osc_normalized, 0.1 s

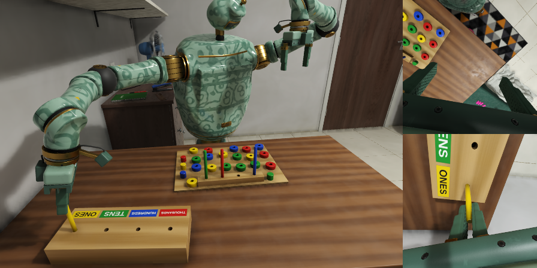R 484 -688 127, -3 -25 -97, 99 -13 1, 9. L 381 158 337, 0 0 -100, 0 100 0, 110. Camera 996 -588 477, -81 42 -42, 48 87 -5

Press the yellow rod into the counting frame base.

[0.000, 0.000, 0.000, 0.000, 0.000, 0.000, 0.58, 0.000, 0.000, 0.000, 0.000, 0.000, 0.000, -1.00]
